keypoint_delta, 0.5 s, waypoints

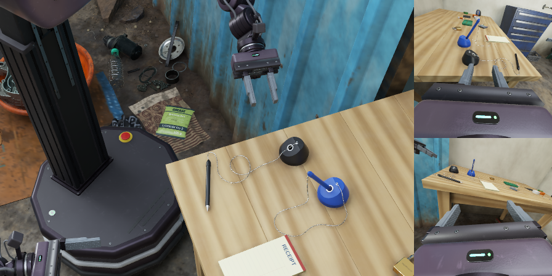R -295 1183 600, 99 7 12, 14 -34 -93, 110. L 76 1146 998, 17 28 -94, -98 -6 -19, 43. Camera 1223, -4 79 61, 100 5 0

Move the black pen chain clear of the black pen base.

R500500500 L450466411619555547570552590
